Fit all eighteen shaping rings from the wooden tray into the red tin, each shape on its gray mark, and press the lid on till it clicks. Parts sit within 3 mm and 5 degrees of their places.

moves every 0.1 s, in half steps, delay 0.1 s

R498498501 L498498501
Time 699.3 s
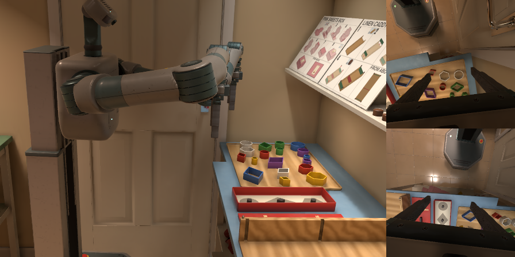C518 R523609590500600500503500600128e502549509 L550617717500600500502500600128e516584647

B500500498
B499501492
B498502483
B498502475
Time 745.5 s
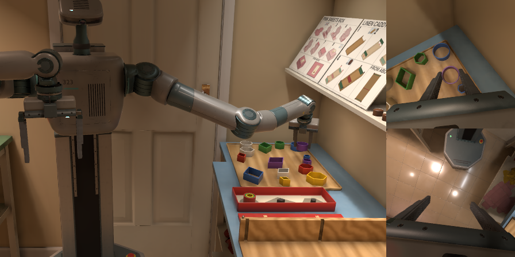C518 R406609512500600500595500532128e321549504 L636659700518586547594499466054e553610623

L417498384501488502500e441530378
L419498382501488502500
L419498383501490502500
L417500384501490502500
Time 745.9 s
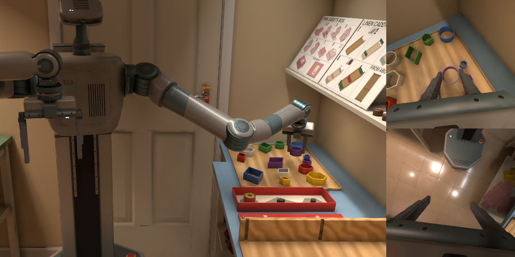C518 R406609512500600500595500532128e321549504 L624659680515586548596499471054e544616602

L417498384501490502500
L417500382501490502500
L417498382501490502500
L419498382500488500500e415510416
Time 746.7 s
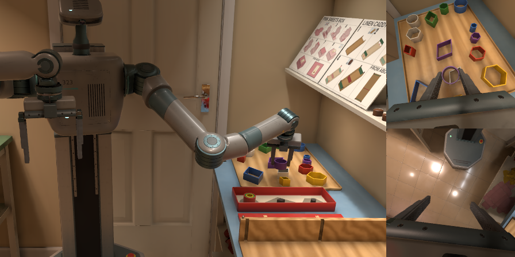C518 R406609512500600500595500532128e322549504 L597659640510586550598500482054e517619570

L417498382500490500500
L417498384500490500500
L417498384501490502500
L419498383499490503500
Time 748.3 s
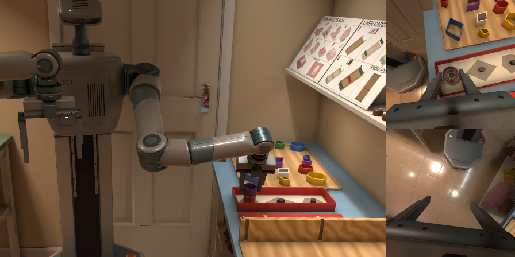C518 R406609512500600500595500532128e322549504 L558660581501586550600500498054e473613546

hold
L501500502
L501500504
hold
hold
L501498502
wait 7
L499502504
L501508504
L501518504
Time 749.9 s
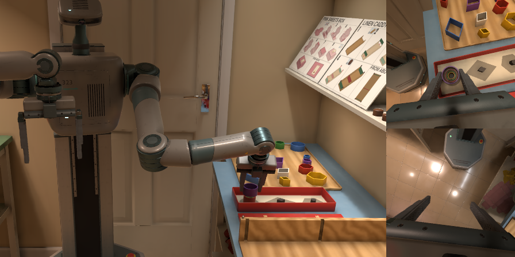C518 R406609512500600500595500532128e322549504 L558660581501586550600500498054e473613546

L501524504
L499534503
L499538503
L498536501
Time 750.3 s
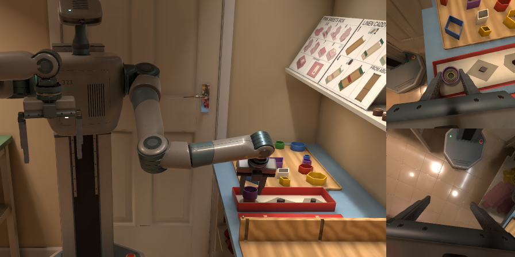C518 R406609512500600500595500532128e322549504 L558664582501586550600500498054e473615547

L500526500
L501516502
hold
hold
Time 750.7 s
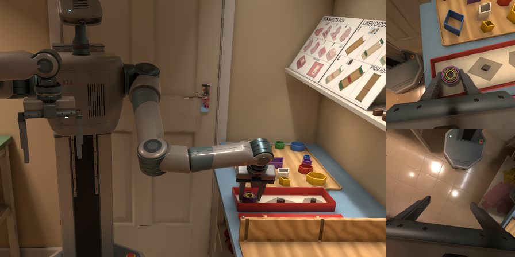C518 R406609512500600500595500532128e322549504 L558670581501586550600500498054e473618548

L499500503
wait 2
L499500503500500500510
L499500503500500500506
hold
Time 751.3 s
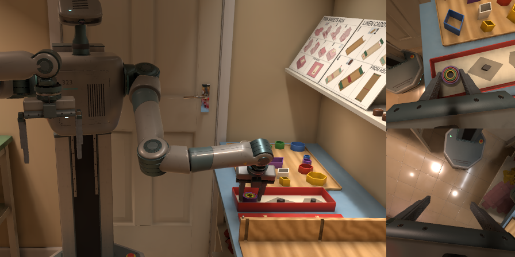C518 R406609512500600500595500532128e322549504 L558670582501586550600500498064e473618548

hold
hold
hold
hold
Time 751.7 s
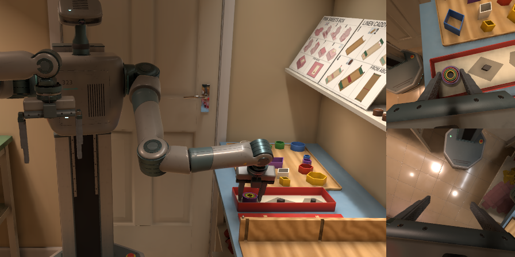C518 R406609512500600500595500532128e322549504 L558670582501586550600500498060e473618548

hold
L500484500
L501470502
L499452504
L499446511
L503456535498504501500
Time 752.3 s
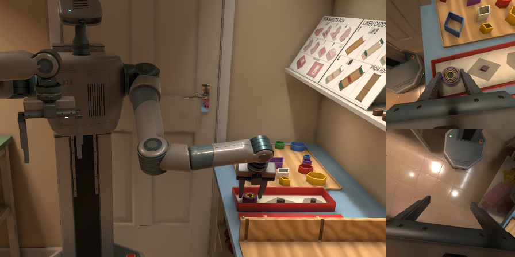C518 R406609512500600500595500532128e322549504 L558666582501586550600500498060e473616548

L507474565496508501500
L512490599494514502500
L512498620492516503500
L514498632492518503500
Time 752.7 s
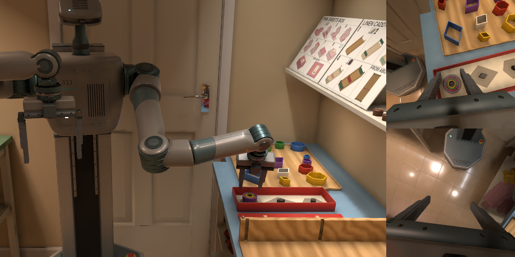C518 R406609512500600500595500532128e322549504 L559661590502587548600501494060e475615547

L515500636491518503518
L516500638493518504500e561528531
L515500640493518504500
L515498640492520503500
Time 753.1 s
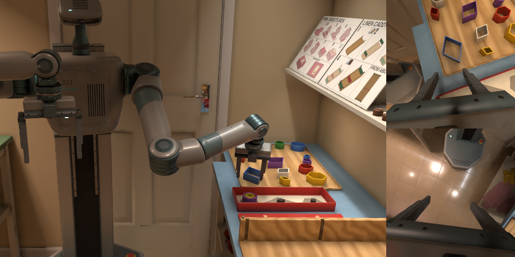C518 R406609512500600500595500532128e322549504 L562661613505590543599502484078e483618551

L514498639492520503500
L514498639492518503500
L514498637492518503500
L516498638491518503500
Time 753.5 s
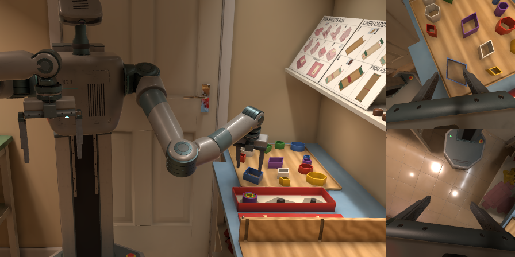C518 R406609512500600500595500532128e322549504 L564661636508592538596503472078e497622559

L514498639491518503500
L514498639491518503500e606516591
L514498637492518503500
L514498637492520503500
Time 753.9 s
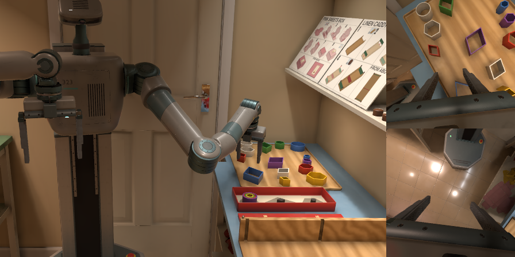C518 R406609512500600500595500532128e322549504 L567661659510594532593503462078e516624572

L514496637492520503500
L512496637491518503500
L512496637491518503500e584496628
L512496637492518503500e583474624
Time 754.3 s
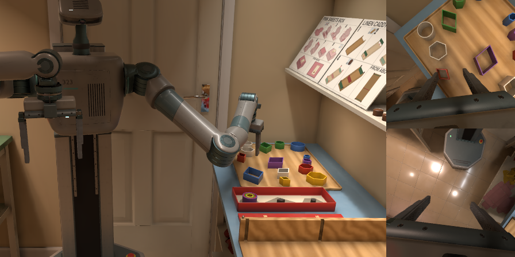C518 R406609512500600500595500532128e322549504 L570662682511596526588503452078e533625592

L514496637492518503500e582454620
L512498637492518503500
L510500633492518503500
L509500623492516503500
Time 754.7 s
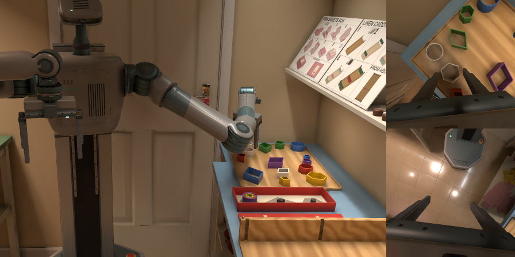C518 R406609512500600500595500532128e321549504 L572662706511598519582502443078e547619614

L510498606494514500500
L506496576496510499500
L502496546
L499496522500504500500
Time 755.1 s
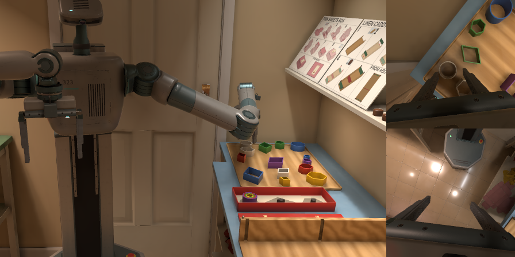C518 R406609513500600500595500532128e321549504 L574662724511598514576500436078e554613634

L499498509
hold
hold
hold
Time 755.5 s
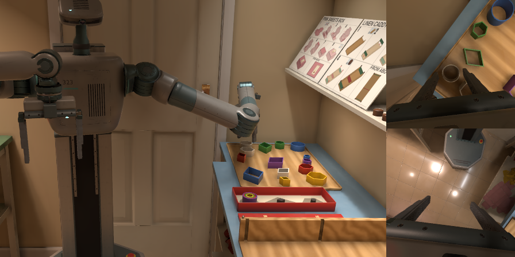C518 R406609512500600500595500532128e321549504 L574662727511598513575500434078e555612636

hold
hold
hold
L496498499
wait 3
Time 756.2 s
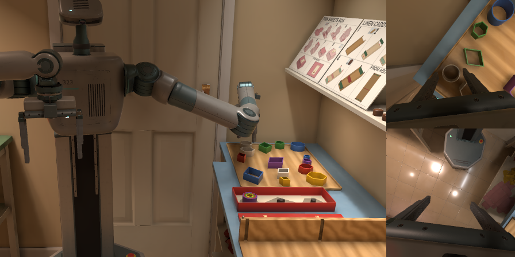C518 R406609512500600500595500532128e321549504 L574662727511598513575500434078e555612636

L498504501
L498512501
L498528501e494512496
L498538501e492518496
L498538501e492518496
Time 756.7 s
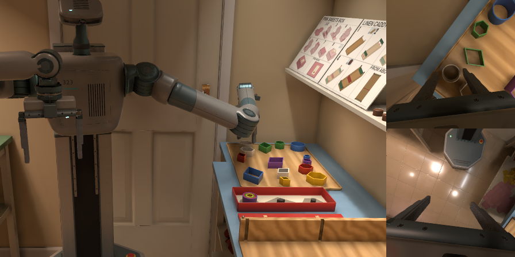C518 R406609512500600500595500532128e321549504 L574664727511598513575500434078e555613636

L498528501e494514496
L498516501
L498506501
hold
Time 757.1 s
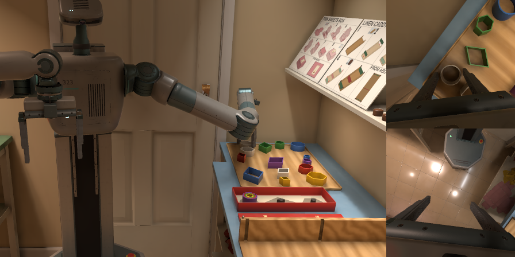C518 R406609512500600500595500532128e321549504 L574670727511598513575500434078e554615635

L498498501500498500480
hold
hold
hold
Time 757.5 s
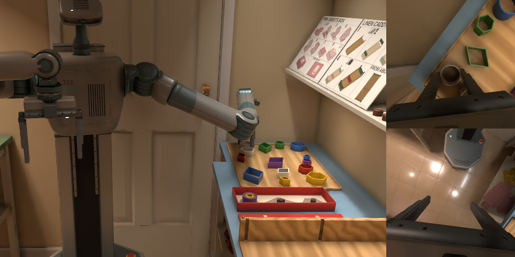C518 R406609512500600500595500532128e321549504 L574670727511598513576500435062e554615635

hold
L498498501500500500494
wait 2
L498484501
L498470501
L498448501
L496438493
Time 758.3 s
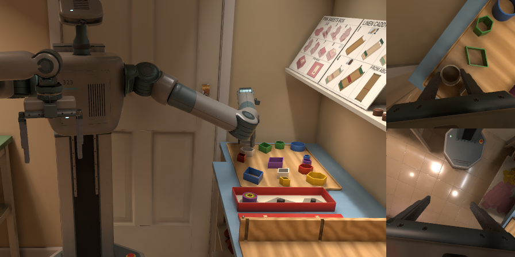C518 R406609512500600500595500532128e321549504 L574668727511598514576501435062e554615635

L494448468
L491468440
L488486405e486494408
L486492382e477496385
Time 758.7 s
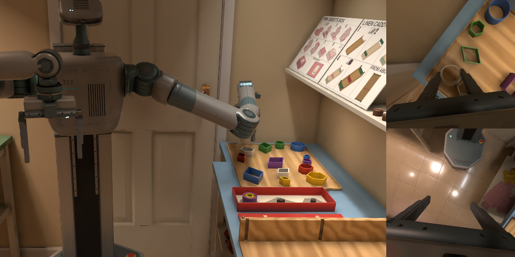C518 R406609513500600500595500532128e321549504 L574660722511598514576500435062e554613632

L484496368
L483498365
L483498365
L485498364
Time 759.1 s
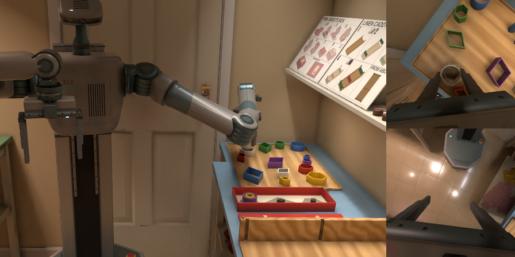C518 R406609512500600500595500532128e322549504 L571659701511598514576501435062e549613611

L485498364e433506379
L482498363e425504382
L482498363e419498383
L482498363e412496386
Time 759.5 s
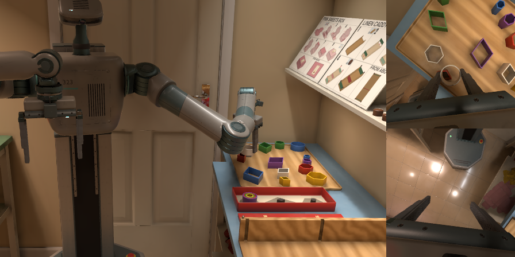C518 R406609512500600500595500532128e322549504 L569659678511598514576501435062e538614591

L483498365
L483498365
L483498365
L483498365
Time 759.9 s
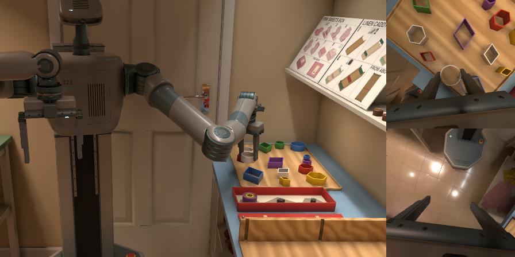C518 R406609512500600500595500532128e322549504 L566659654511598514576501435062e523613572

L483498365
L484498362
L483498365
L482498363
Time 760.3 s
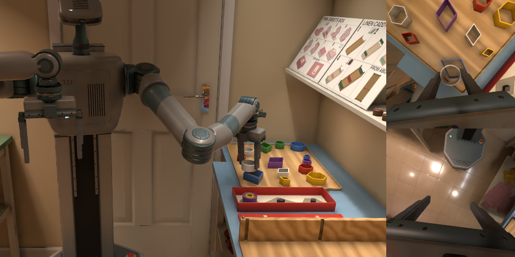C518 R406609512500600500595500532128e322549504 L564659631511598514576501435062e505610557

L483498365
L485498364
L485498364
L483500367
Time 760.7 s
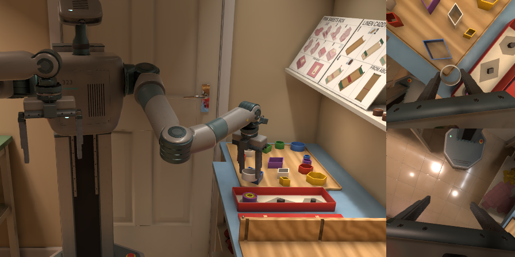C518 R406609512500600500595500532128e322549504 L561659608511598514576501435062e488606548

L485502377e424498481
L486504395e440510490
L491504427
L494502456
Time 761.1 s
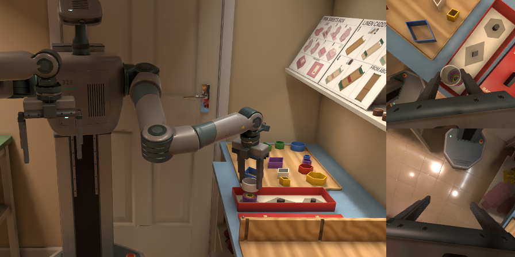C518 R406609512500600500595500532128e322549504 L559659586511598514576501435062e475605544

L498500480
hold
hold
hold
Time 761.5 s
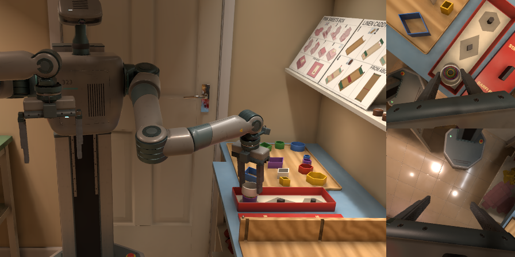C518 R406609512500600500595500532128e322549504 L558660580511598514576501435062e472605544

hold
hold
L501498504
hold
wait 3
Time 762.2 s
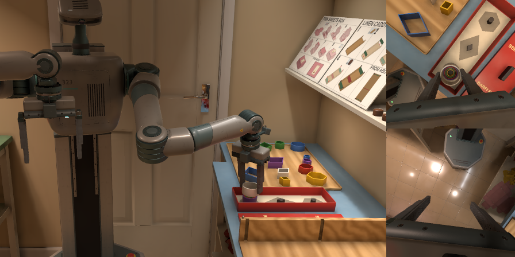C518 R406609512500600500595500532128e322549504 L559660581511598514576500435062e472605544

L499498503
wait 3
L499504503
L497510505
L497520505
L499528503
L499538503
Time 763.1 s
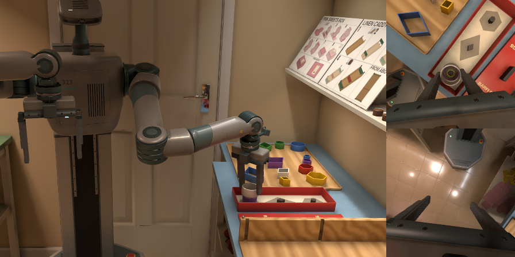C518 R406609512500600500595500532128e322549504 L558662581511598514576500435062e472606544

L499542503
L499538503
L501526502
L500514500
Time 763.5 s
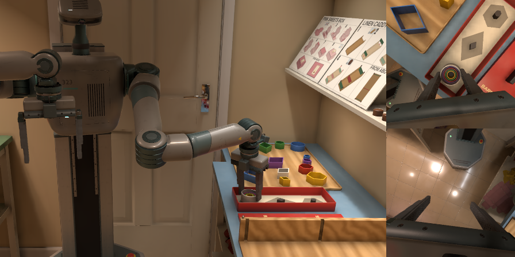C518 R406609512500600500595500532128e322549504 L558668581511598514576501435062e471610545

hold
hold
L499502503500500500510
L499502503500500500507
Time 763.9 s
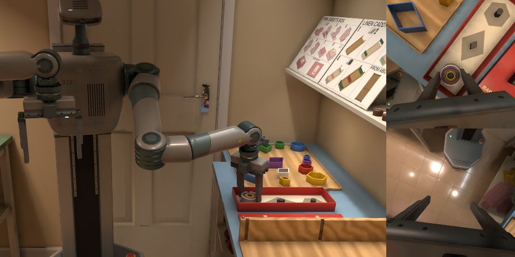C518 R406609512500600500595500532128e322549504 L558670581511598514576500435062e471611545

hold
hold
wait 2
L500484500
L501470502
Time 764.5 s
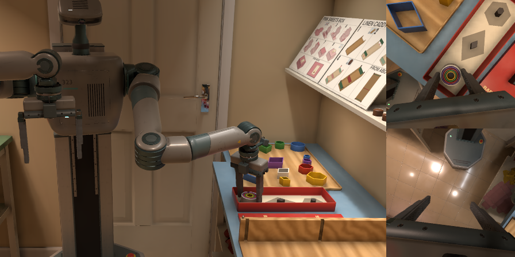C518 R406609512500600500595500532128e322549504 L558671581511598514576500435069e471611545

L501454504
L503448509
L516458529500502500500
L529476556
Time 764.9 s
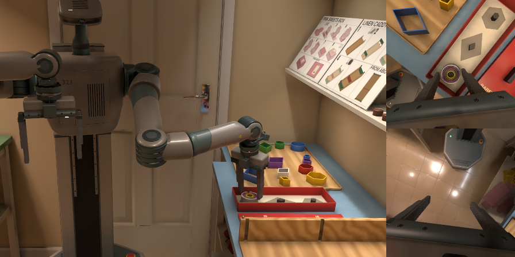C518 R406609512500600500595500532128e322549504 L559665581511598514576500435069e472608544

L545492584501504497500
L558498605501506497500
L564498618503508497500
L566498623503508497518
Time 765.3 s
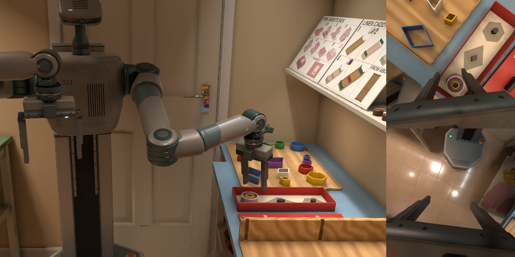C518 R406609512500600500595500532128e322549504 L565662593513598514574500433069e482609547

L566498623503508495500
L565498622503508495500
L565498622503508495500
L565496622503508497500
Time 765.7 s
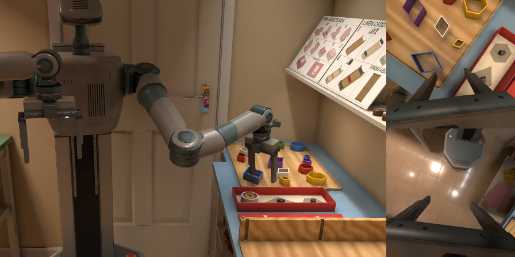C518 R406609512500600500595500532128e322549504 L576662613515598515571500430087e500612555

L567496621503508497500
L565496622503508495500
L565498622503508495500
L564496624503508495500
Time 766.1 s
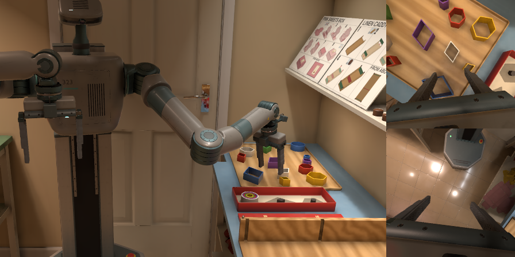C518 R406609512500600500595500532128e322549504 L588662634517597515568500426087e517614567

L565496622503508495500
L565496622503508495500e578510594
L565496622503510495500
L564496622503510495500
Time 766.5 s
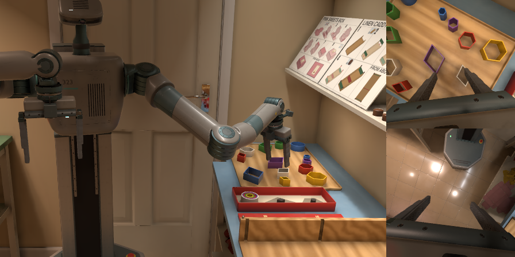C518 R406609512500600500595500532128e322549504 L599662654520597516564499423087e532615582

L564496622503508495500
L565496622503508495500
L565496622503508495500
L565496622503508495500
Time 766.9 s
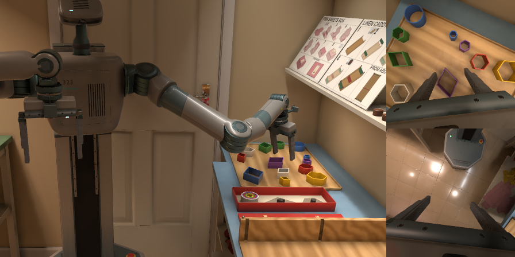C518 R406609512500600500595500532128e321549504 L611662675522596516560499420087e544614600

L564496622504508494500e545490616
L563496620504508494500
L565496620504508494500
L565496622503508495500
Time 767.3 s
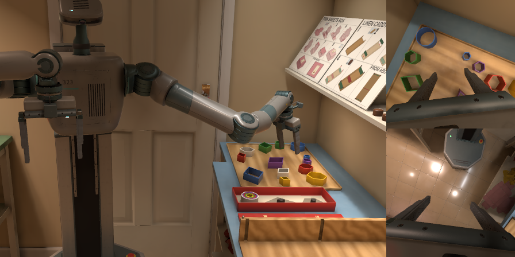C518 R406609512500600500595500532128e321549504 L622662696525595516556500417087e552612620

L565498622503508495500
L563498620503508495500
L557498608503508495500
L549496591503506495500
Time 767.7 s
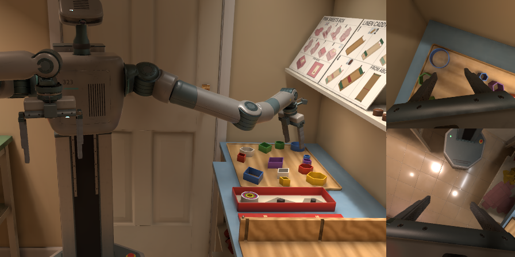C518 R406609512500600500595500532128e321549504 L633662716527595517552500415087e558605643

L536496564
L521494539501502496500
L510496518
hold
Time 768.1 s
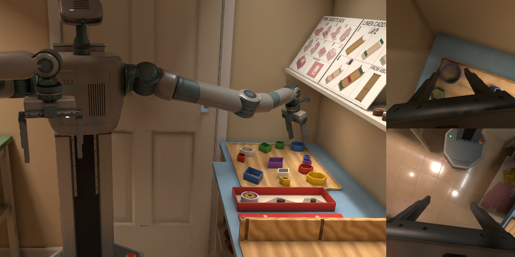C518 R406609513500600500595500532128e321549504 L640662729529594516550500413087e558598660

hold
hold
hold
hold
L496498499
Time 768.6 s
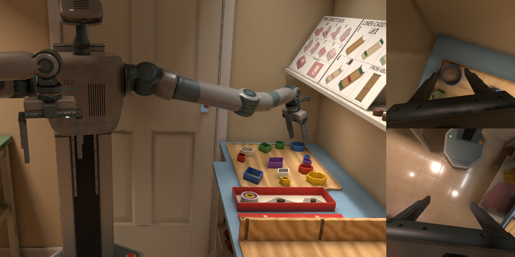C518 R406609512500600500595500532128e321549504 L641662730530594517549500413087e558598661

hold
hold
L496496499
hold
